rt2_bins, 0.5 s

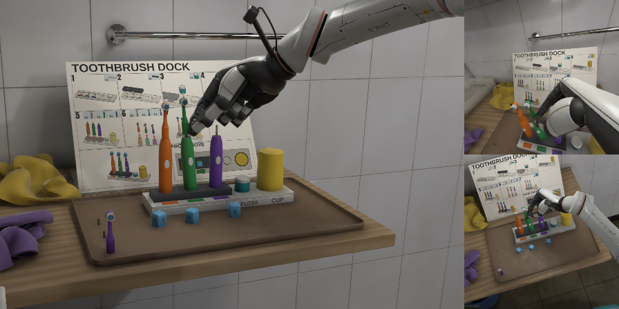R 678 97 966, 20 63 -75, 94 -33 -3, 0, tips 23 60 175, 23 76 176, 9 64 89, -14 61 80, -31 59 73. Camera -197 671 1190, 77 -58 -26, -60 -80 3

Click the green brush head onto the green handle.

0 128 129 128 128 128 128 255 127 121 132 127 136 132 128 126 141 128 125 139 129 125 137
